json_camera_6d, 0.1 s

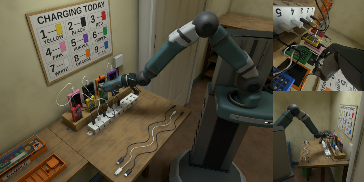R -185 -36 1052, -68 -17 71, -71 41 -58, 0, tips 18 34 106, 19 54 108, 6 45 63. Base. Camera 749, 0 -81 -59
{"arm": {"position": [-0.185, -0.036, 1.052], "rotation": [0.194, 0.896, 0.399, -0.707, 0.409, -0.577], "gripper": 0.000, "thumb": [0.018, 0.034, 0.106], "index": [0.019, 0.054, 0.108], "middle": [0.006, 0.045, 0.063]}, "base": [0.000, 0.000, 0.000]}

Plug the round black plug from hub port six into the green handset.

{"arm": {"position": [-0.185, -0.031, 1.055], "rotation": [0.193, 0.897, 0.398, -0.709, 0.409, -0.575], "gripper": 0.000, "thumb": [0.018, 0.036, 0.105], "index": [0.020, 0.050, 0.106], "middle": [0.006, 0.046, 0.063]}, "base": [0.000, 0.000, 0.000]}
